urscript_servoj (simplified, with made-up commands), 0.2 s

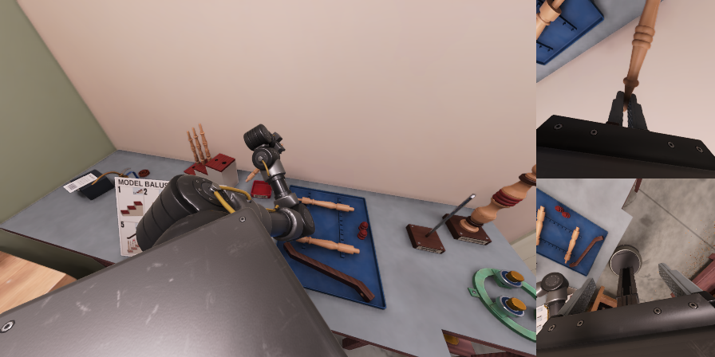R joints 139 14 -102 99 -84 47 173, 444 -108 565, 0 0 -100, 0 -100 0, 110. L joints 42 4 66 117 -3 -98 109, 483 642 322, 71 36 -60, -16 92 37, 9. Torso joints 939. Base. Head 60 42. Camera 92 72 759, 37 64 -67, 87 -50 0
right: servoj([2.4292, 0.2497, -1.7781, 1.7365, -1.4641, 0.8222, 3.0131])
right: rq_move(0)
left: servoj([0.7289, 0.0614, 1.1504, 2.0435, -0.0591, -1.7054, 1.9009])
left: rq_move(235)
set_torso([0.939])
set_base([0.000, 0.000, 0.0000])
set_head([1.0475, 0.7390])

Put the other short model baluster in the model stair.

right: servoj([2.4310, 0.2482, -1.7787, 1.7338, -1.4655, 0.8243, 3.0107])
left: servoj([0.8558, 0.1124, 1.2920, 2.0625, -0.0572, -1.7300, 1.8208])
left: rq_move(255)
set_base([0.000, 0.000, 0.0003])
